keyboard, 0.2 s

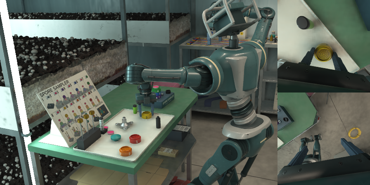R 454 446 2135, 0 100 0, 72 0 70, 110. L 1 768 1787, -1 100 0, 99 1 15, 57. Base. Camera 1653, -2 34 94, 100 6 0

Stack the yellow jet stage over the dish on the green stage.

L> x3
